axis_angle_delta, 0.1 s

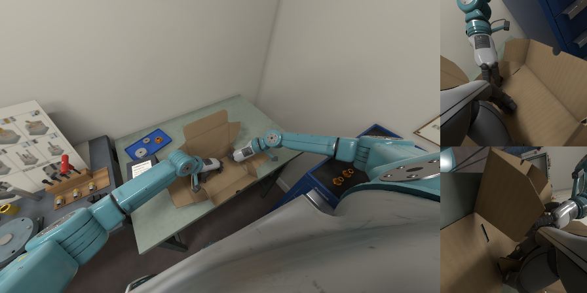R 452 -268 22, 60 6 -80, -10 100 0, 0, tips 13 37 123, 24 48 125, 3 49 125. L 403 -131 17, 0 0 -100, -22 98 0, 66, tips 14 -6 125, 21 -86 125, 4 -89 125. Base. Head -26 52. Camera 115 -32 615, 56 -27 -79, -43 -90 0

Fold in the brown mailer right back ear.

right position: -0.3 -0.1 -0.7; rotation: -0.21 0.95 0.22 1.0; gripper: 0.0; thumb: 0.6 2.5 -1.0; index: -0.5 -1.3 -0.7; middle: 0.1 -0.7 -0.4
left position: -0.5 0.0 3.4; rotation: 0.00 0.00 -1.00 0.5; gripper: 6.8; thumb: 0.0 0.0 0.0; index: 0.0 -0.1 0.0; middle: 0.0 0.0 0.0
base: 0.0 0.0 0.0
